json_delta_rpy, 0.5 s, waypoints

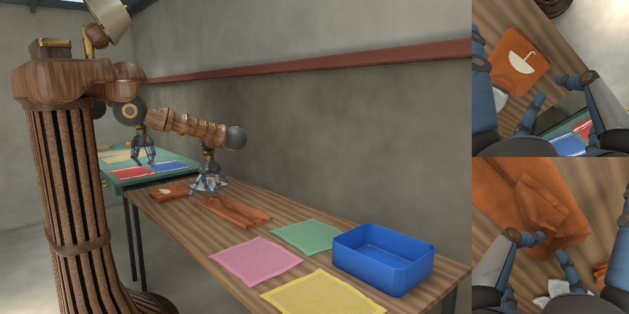R 605 7 72, 0 -6 -100, -6 100 -6, 34, tips 0 -27 179, 146 0 158, 0 27 179, -145 0 159. L 375 375 217, 0 0 -100, -100 7 0, 33, tips 0 27 179, 142 0 161, 0 -26 179, -146 0 158. Base. Camera -379 -1419 649, 62 75 -22, 77 -64 -4

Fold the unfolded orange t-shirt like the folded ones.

{"right": {"position": {"x": 1.4, "y": -1.6, "z": 14.2}, "rotation": {"roll": 3.4, "pitch": -0.1, "yaw": 6.5}, "thumb": {"thumb_x": 0.0, "thumb_y": 0.3, "thumb_z": -0.1}, "index": {"index_x": -0.7, "index_y": 0.0, "index_z": 0.8}, "middle": {"middle_x": 0.0, "middle_y": 0.1, "middle_z": 0.0}, "ring": {"ring_x": -2.0, "ring_y": 0.0, "ring_z": -1.9}}, "left": {"position": {"x": 3.0, "y": -26.7, "z": -3.2}, "rotation": {"roll": -0.4, "pitch": 0.3, "yaw": 0.4}, "thumb": {"thumb_x": 0.0, "thumb_y": 0.3, "thumb_z": -0.1}, "index": {"index_x": 4.9, "index_y": 0.0, "index_z": -4.6}, "middle": {"middle_x": 0.0, "middle_y": -0.4, "middle_z": 0.2}, "ring": {"ring_x": 0.1, "ring_y": 0.0, "ring_z": 0.1}}}
